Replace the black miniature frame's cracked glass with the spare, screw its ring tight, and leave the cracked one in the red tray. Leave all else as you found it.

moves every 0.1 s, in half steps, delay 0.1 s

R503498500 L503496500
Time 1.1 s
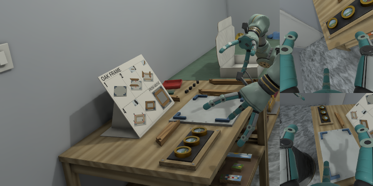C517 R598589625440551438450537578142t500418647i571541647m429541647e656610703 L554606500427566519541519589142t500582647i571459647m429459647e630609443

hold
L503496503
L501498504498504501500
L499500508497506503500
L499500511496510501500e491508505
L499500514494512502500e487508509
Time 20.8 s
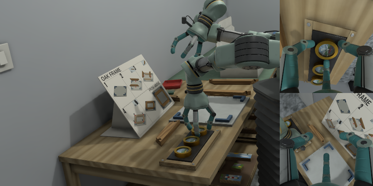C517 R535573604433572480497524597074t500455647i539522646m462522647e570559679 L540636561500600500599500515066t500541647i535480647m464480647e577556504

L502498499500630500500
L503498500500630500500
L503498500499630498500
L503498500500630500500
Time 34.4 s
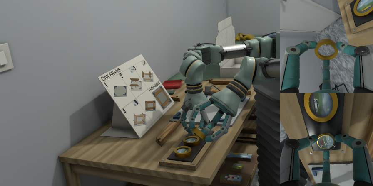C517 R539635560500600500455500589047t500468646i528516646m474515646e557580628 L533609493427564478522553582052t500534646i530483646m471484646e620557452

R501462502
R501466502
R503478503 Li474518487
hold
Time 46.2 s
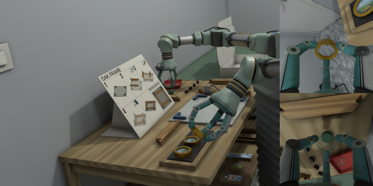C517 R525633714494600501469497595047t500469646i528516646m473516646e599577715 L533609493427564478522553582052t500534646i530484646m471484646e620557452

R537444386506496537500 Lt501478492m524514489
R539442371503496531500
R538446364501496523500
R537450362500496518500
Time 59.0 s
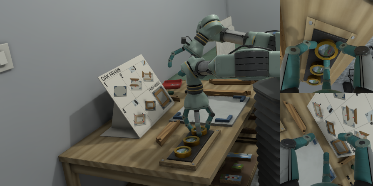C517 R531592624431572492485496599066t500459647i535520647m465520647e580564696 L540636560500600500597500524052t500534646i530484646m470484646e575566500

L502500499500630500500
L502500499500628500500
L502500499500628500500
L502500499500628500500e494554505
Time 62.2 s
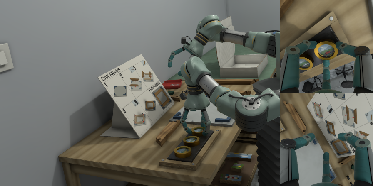C517 R531592624431572492485496599066t500459647i535520647m465520647e580564696 L540637560499600500554501584052t500534646i531484646m471483646e574604505

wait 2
L502498499t501481494i476515490m519512493
Lt500492498i490506497m508505498
Lt500501500i501500500m499500500
Lt500502500i502499500m499499500
Lt500503500i502499500m498499500
Lt500503500i503499500m497498500
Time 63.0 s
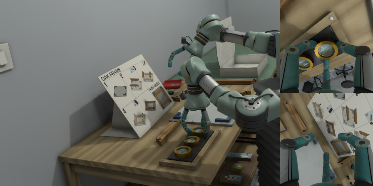C517 R531592624431572492485496599066t500459647i535520647m465520647e580564696 L540637560499600500554501584057t500537646i533482646m469483647e574604505

Lt500504500i503498500m495497500
hold
L504496499i501498500m498498500
hold
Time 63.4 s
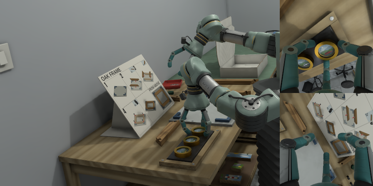C517 R531592624431572492485496599066t500459647i535520647m465520647e580564696 L540637560499600499554501584065t500541646i535480646m465480647e574604505

hold
L502498499
L502500499500498500500
L503500500500480500500
L503500500500458500500
L502498499500422500500e498482494
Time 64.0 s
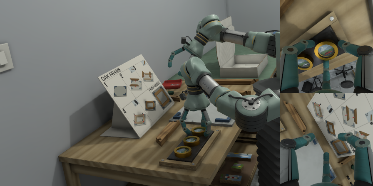C517 R531592624431572492485496599066t500459647i535520647m465520647e580564696 L540637561500600499552501586065t500541646i535480646m465479647e574604505

L502496499501392502500
L502496499501372502500
L503496497501366502500e497464487
L503496497501366502500
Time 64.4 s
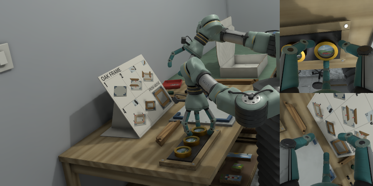C517 R531592624431572492485496599066t500459647i535520647m465520647e580564696 L540637561500600499497501600066t500541646i535480646m465479647e574599503

L503496497501364502500
L502496499500364500500
L502496499500364500500
L502498499500364500500e499460496
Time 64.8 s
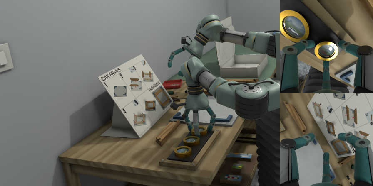C517 R531592624431572492485496599066t500459647i535520647m465520647e580564696 L540637561500600500424500566066t500541646i535480646m465479647e574591500

L502498499500364503500
L502498499500364503500
L502496499501364502500
L503496497501364502500
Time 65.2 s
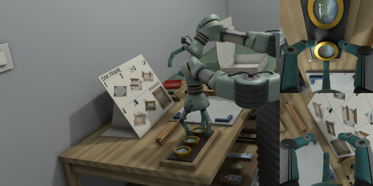C517 R531592624431572492485496599066t500459647i535520647m465520647e580564696 L540637561499600499401499489066t500541646i535480646m465479647e574583499

L503496497501364502500
L502496499500366500500
L502496499500366500500
L503496500501364502500
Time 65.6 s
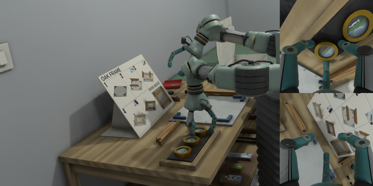C517 R531592624431572492485496599066t500459647i535520647m465520647e580564696 L540637560499600499441499419066t500541646i535480646m465479647e574574499

L502496499501364502500
L502496499501364502500
L502496499501364502500
L502498499501364502500
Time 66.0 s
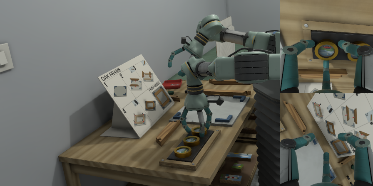C517 R531592624431572492485496599066t500459647i535520647m465520647e580564696 L540637561500600499520499402066t500541646i535480646m465479647e575566501

L503498500500364500500
L502498499500364500500
L502496499501364502500
L503496497501364502500
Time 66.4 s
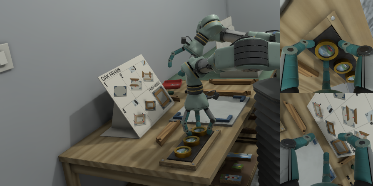C517 R531592624431572492485496599066t500459647i535520647m465520647e580564696 L540637561500600499586500448066t500541646i535480646m465479647e576557504

L503496497501364502500
L503496497501366502500e504476520
L502496499501366502500e501492510
L502498499501380502500e497506500
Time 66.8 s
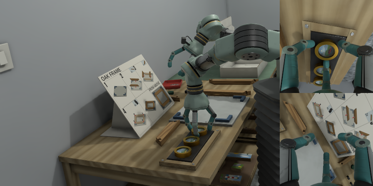C517 R531592624431572492485496599066t500459647i535520647m465520647e580564696 L540637561500600499596500528066t500541646i535480646m465479647e578549508

L502498499500398500500e497508500
L503498497500434500500
L504498499500466500500
hold
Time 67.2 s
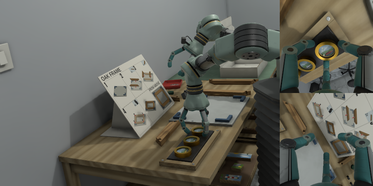C517 R531592624431572492485496599066t500459647i535520647m465520647e580564696 L540637560500600499560501580066t500541646i535480646m465479647e578549508

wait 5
L503496500
hold
hold
L502498499
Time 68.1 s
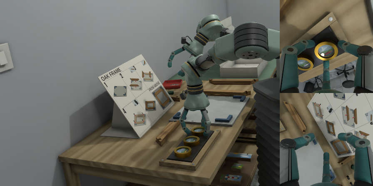C517 R531592624431572492485496599066t500459647i535520647m465520647e580564696 L540637561500600499556501583066t500541646i535480646m465479647e578549509

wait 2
Lt500496500i496502500m504503500
hold
Lt500496500i496502500m504503500
Lt500496500i496502500m505503500
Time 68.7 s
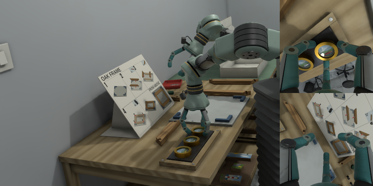C517 R531592624431572492485496599066t500459647i535520647m465520647e580564696 L540637561500600499556501583059t500538646i532481646m468481647e578549509

Lt500496501i496502501m501500500
Lt500499500i501500500
Lt500494498i492505497m510506497
Lt500486495i481511492m521513492
Lt500478492i472516487m529517486
hold
